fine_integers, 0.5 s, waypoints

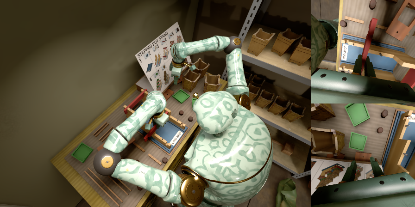R 484 -238 1004, 0 0 -100, -34 94 0, 41. L 402 68 979, 0 1 -100, 100 0 0, 9. Base. Camera 148 371 1739, 37 -44 -82, -79 -61 -3
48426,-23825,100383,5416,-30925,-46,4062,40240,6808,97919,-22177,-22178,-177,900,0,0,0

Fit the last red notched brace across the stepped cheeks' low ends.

48449,-23854,100383,5420,-30933,-48,4062,32503,350,91799,-22326,-22125,-14,14,-8,-10,0
